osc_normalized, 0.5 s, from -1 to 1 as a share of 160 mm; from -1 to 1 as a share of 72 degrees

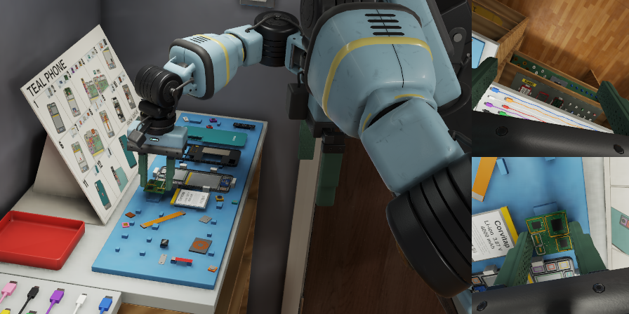R 523 -333 45, 0 0 -100, 97 -25 0, 41. L 331 157 335, 0 0 -100, 0 100 0, 110. Base. Camera 538 923 744, -12 -88 -45, -99 10 7

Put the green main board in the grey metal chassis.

[-0.235, -0.467, 0.006, 0.000, 0.000, 0.000, 0.29, 0.000, 0.000, 0.000, 0.000, 0.000, 0.000, -1.00, 0.000, 0.000, 0.000]
